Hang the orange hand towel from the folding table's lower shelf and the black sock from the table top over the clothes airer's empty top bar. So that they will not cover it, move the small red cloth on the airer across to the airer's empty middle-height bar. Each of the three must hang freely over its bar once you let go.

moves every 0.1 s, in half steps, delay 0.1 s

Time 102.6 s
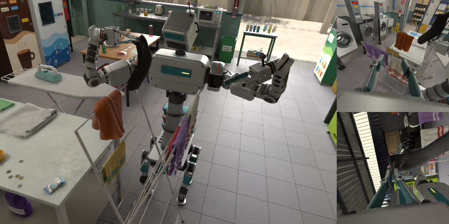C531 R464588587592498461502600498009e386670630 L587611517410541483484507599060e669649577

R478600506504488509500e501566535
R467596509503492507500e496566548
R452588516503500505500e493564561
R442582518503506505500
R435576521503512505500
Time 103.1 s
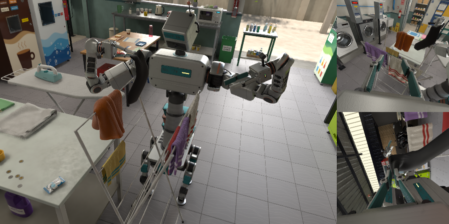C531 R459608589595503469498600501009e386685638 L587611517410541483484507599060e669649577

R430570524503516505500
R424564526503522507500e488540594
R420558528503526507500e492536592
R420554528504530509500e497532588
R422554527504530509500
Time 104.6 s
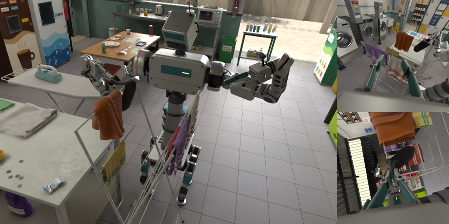C531 R424653601576515437489599509008e396716680 L586611517410541483484507599060e669649577

R506538499
R502520499
R499506498503500501500
hold
R500500500
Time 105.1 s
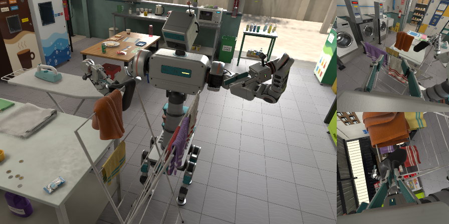C531 R425661601575516436487599510008e400721682 L586611517410541483484507599060e669649577

hold
hold
hold
hold
hold
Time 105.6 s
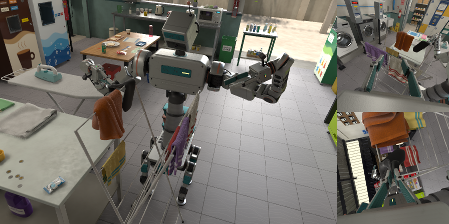C531 R425661601575517437487599511008e400720682 L586611517410541483484507599060e669649577

hold
hold
hold
hold
hold
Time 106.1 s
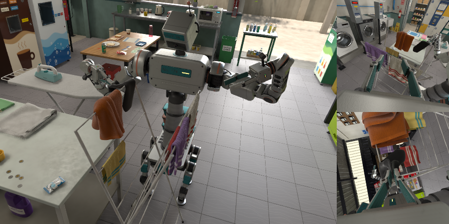C531 R425661601575517437487599511008e400720682 L586611517410541483484507599060e669649577

hold
hold
hold
hold
hold
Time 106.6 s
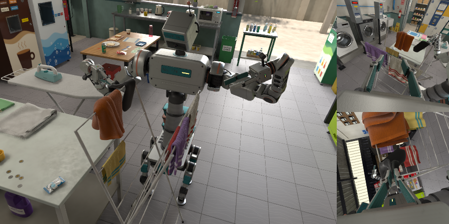C531 R425661601575517437487599511008e400720682 L586611517410541483484507599060e669649577

hold
hold
hold
hold
hold
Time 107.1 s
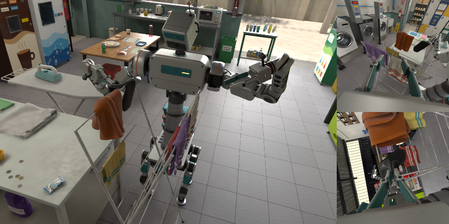C531 R425661601575517437487599511008e400720682 L586611517410541483484507599060e669649577

hold
hold
R505510497500504500500
R512520497499508498500
R517528494497510499500e546538499
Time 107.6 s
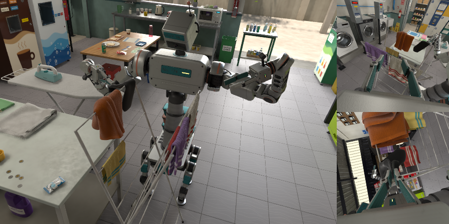C531 R425662600575517436487599511008e400721682 L586611517410541483484507599060e669649577

R519532493496510497500e552542498
R519532493497510499500e550538499
R515528495499508498510e543532502
R508518498500506500507
R503510501500504500523
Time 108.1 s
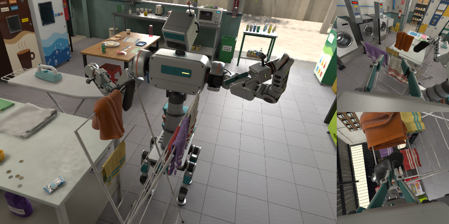C531 R429668599571514431490599509008e411729682 L586611517410541483484507599060e669649577

R497504504
R495500504500500500530
R494498505
R487496510502502499509
R465494525500512500500
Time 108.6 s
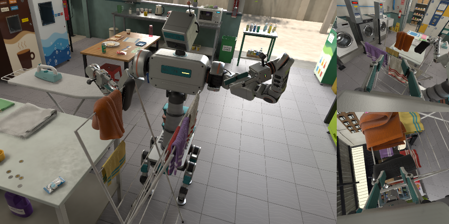C531 R429669600570514429490599510050e412730683 L587611517410541483484507599060e669649577

R442490542500520500504e500496542
R421486559500528500500e502494552
R413486565500530500500e500492553
R421488557500528500500e501492546
R439490544500520500500e501494535
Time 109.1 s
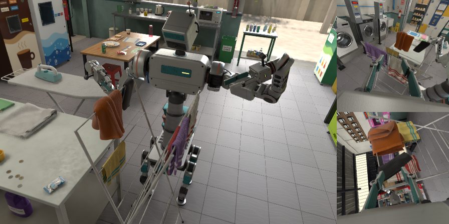C531 R417667609559514420492599511058e412729692 L587611517410541483484507599060e669649577

R463494526500512500500
R484496512500506500503
hold
R500500500
hold
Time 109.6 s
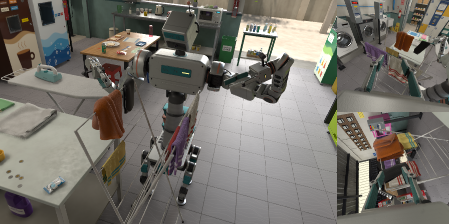C531 R409665615550514415493599512061e412728696 L586611517410541483484507599060e669649577

hold
hold
R500500500
hold
hold
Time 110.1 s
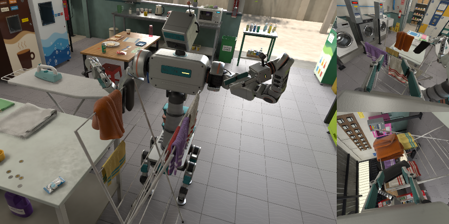C531 R409666615550514415493599512061e412728696 L586611517410541483484507599060e669649577

hold
hold
hold
hold
hold
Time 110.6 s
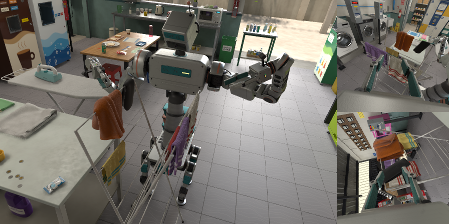C531 R409666615550514415493599512061e412728696 L586611517410541483484507599060e669649577

hold
hold
hold
hold
hold
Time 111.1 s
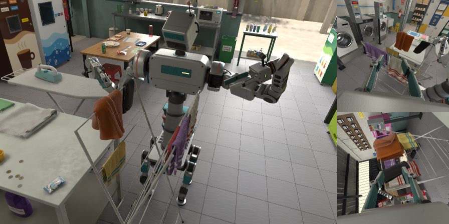C531 R409666615550514415493599512061e412728696 L586611517410541483484507599060e669649577

hold
hold
hold
hold
hold
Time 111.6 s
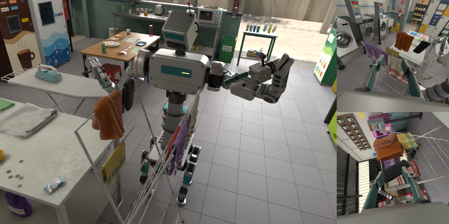C531 R409666615550514415493599512061e412728696 L586611517410541483484507599060e669649577

hold
hold
hold
hold
hold
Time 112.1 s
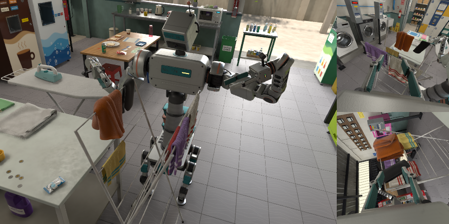C531 R409666615550514415493599512061e412728696 L586611517410541483484507599060e669649577

hold
hold
hold
hold
hold
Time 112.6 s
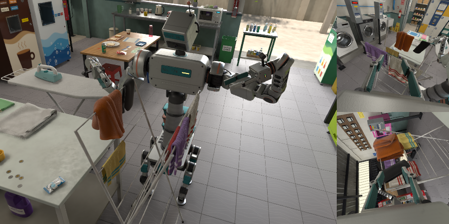C531 R409666615550514415493599512061e412728696 L586611517410541483484507599060e669649577

done
